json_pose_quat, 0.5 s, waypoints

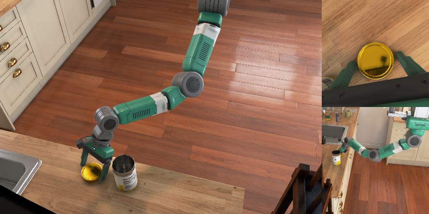R 637 -312 19, 46 -19 -87, -39 -92 0, 97. Base. Camera 1173 138 1017, -67 -21 -72, -29 96 -2
{"arm": {"position": [0.637, -0.312, 0.019], "rotation": [0.051, 0.947, -0.194, 0.251], "gripper": 0.097}, "base": [0.000, 0.000, 0.000]}

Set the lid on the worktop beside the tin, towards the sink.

{"arm": {"position": [0.625, -0.307, 0.060], "rotation": [0.049, 0.949, -0.190, 0.248], "gripper": 0.110}, "base": [-0.001, 0.000, 0.000]}
